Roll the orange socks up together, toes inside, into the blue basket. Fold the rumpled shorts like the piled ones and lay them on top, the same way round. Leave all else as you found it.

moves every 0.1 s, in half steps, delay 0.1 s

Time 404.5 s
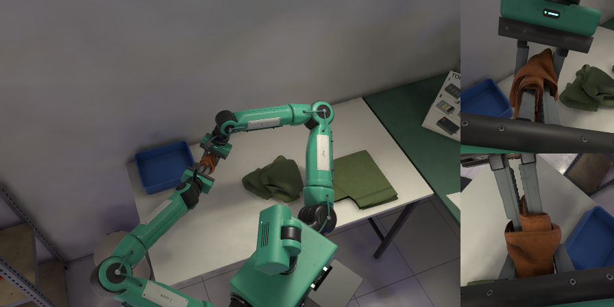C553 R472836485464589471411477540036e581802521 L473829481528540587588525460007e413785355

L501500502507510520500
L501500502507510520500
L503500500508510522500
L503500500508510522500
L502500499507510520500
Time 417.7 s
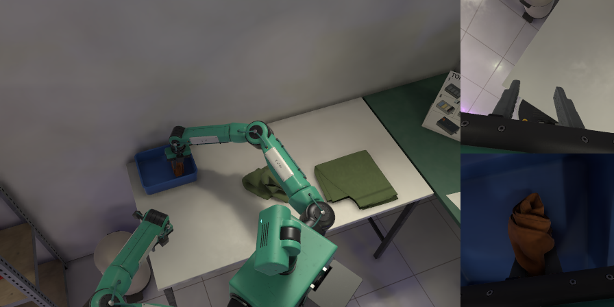C553 R432906533487599495593514535016e525823513 L426869417489599507569502573049e413781329

R515496503
R518494506
R517496504
R510496502500500500497
hold
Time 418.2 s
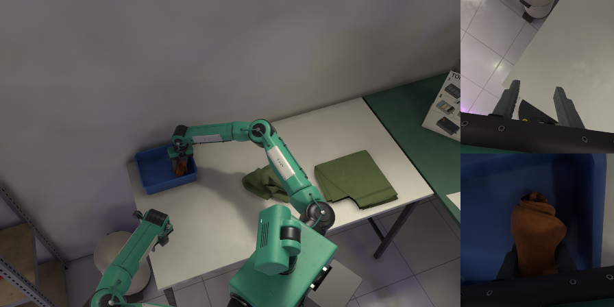C553 R435905534487599495593514535037e529822515 L427869417489599507569502573049e413781329

hold
hold
hold
hold
R502498499500500500503
hold
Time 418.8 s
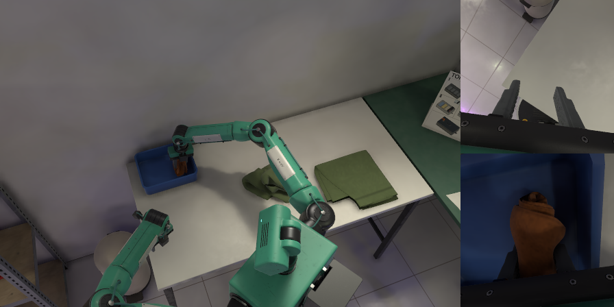C553 R435905534487599495593514535040e528822515 L426869417489599507569502573049e413781329

R502498499500500500497
hold
hold
hold
R504498499
hold
